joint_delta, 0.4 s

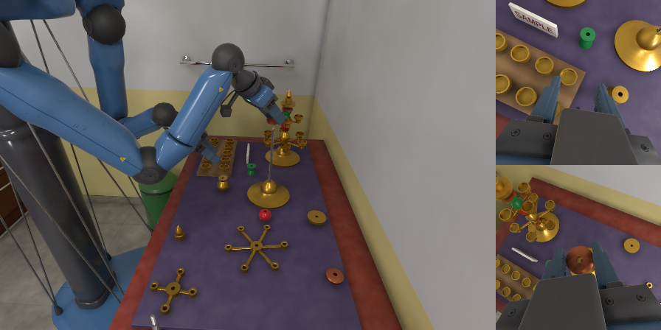R joints -24 33 112 9 -103 -7, 605 53 300, 54 41 -74, 60 -80 -1, 41. L joints -32 -19 137 -31 -88 42, 406 148 105, 64 21 -74, 30 -95 -1, 51. Torso joints 645. Base. Camera 562 -681 596, -4 84 -54, 100 6 2

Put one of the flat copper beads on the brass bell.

R502486499501515496460 B500500500
